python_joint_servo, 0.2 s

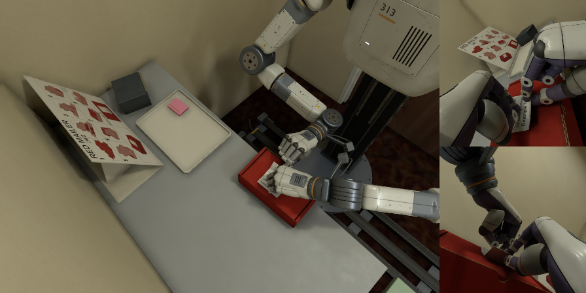R joints 27 25 -97 107 -73 -96 103, 427 -26 911, 88 2 -47, 47 -7 88, 0, tips 15 39 125, 17 52 125, 6 45 63, -10 43 56, -22 42 51. L joints 23 28 -45 106 -119 46 152, 472 -20 898, 15 -37 -92, -34 85 -40, 0, tips 21 -44 80, 17 -48 124, 6 -43 74, -10 -40 66, -23 -39 60. Torso joints 765. Base. Camera 760 143 1725, -27 -39 -88, -74 67 -8
right.servo_j([0.479, 0.434, -1.697, 1.869, -1.276, -1.669, 1.805])
right.gripper.move(0.000)
right.move_thumb(0.015, 0.039, 0.125)
right.move_index(0.017, 0.052, 0.125)
right.move_middle(0.006, 0.045, 0.063)
right.move_ring(-0.010, 0.043, 0.056)
right.move_little(-0.022, 0.042, 0.051)
left.servo_j([0.397, 0.487, -0.779, 1.851, -2.077, 0.794, 2.649])
left.gripper.move(0.000)
left.move_thumb(0.021, -0.044, 0.080)
left.move_index(0.017, -0.048, 0.124)
left.move_middle(0.006, -0.043, 0.074)
left.move_ring(-0.010, -0.040, 0.066)
left.move_little(-0.023, -0.039, 0.060)
torso.move(0.765)
base.move(0.000, 0.000, 0.000)

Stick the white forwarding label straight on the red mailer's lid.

right.servo_j([0.487, 0.439, -1.690, 1.884, -1.269, -1.664, 1.797])
right.move_thumb(0.015, 0.036, 0.125)
right.move_index(0.017, 0.055, 0.125)
right.move_little(-0.022, 0.042, 0.052)
left.servo_j([0.394, 0.477, -0.794, 1.812, -2.085, 0.793, 2.632])
left.move_thumb(0.021, -0.044, 0.081)
left.move_index(0.016, -0.048, 0.124)
left.move_middle(0.006, -0.044, 0.074)
left.move_little(-0.022, -0.039, 0.060)
torso.move(0.764)
